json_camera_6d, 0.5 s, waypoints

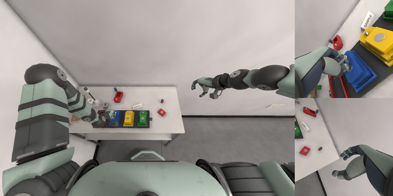R 270 -35 531, 0 56 83, -42 -76 50, 43, tips 13 11 104, 20 67 106, 6 67 105, -8 34 55. L -250 142 729, 0 55 84, 0 84 -55, 0, tips 14 -41 99, 19 -48 103, 4 -46 101, -8 -34 52. Base. Head 0 56. Camera 1554, 0 -56 -83
{"right": {"position": [0.270, -0.035, 0.531], "rotation": [-0.908, 0.346, -0.236, -0.419, -0.756, 0.503], "gripper": 0.043, "thumb": [0.013, 0.011, 0.104], "index": [0.020, 0.067, 0.106], "middle": [0.006, 0.067, 0.105], "ring": [-0.008, 0.034, 0.055]}, "left": {"position": [-0.250, 0.142, 0.729], "rotation": [1.000, 0.002, 0.000, -0.001, 0.836, -0.549], "gripper": 0.000, "thumb": [0.014, -0.041, 0.099], "index": [0.019, -0.048, 0.103], "middle": [0.004, -0.046, 0.101], "ring": [-0.008, -0.034, 0.052]}, "base": [0.000, 0.000, 0.000], "head": [-0.002, 0.977]}

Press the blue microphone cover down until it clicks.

{"right": {"position": [0.270, -0.034, 0.532], "rotation": [-0.908, 0.346, -0.237, -0.419, -0.755, 0.504], "gripper": 0.044, "thumb": [0.013, 0.011, 0.104], "index": [0.020, 0.067, 0.106], "middle": [0.006, 0.067, 0.105], "ring": [-0.008, 0.034, 0.056]}, "left": {"position": [-0.251, 0.145, 0.715], "rotation": [1.000, 0.009, -0.004, -0.010, 0.831, -0.556], "gripper": 0.022, "thumb": [0.013, -0.023, 0.104], "index": [0.020, -0.056, 0.106], "middle": [0.005, -0.056, 0.105], "ring": [-0.008, -0.034, 0.055]}, "base": [0.000, 0.000, 0.000], "head": [-0.002, 0.977]}
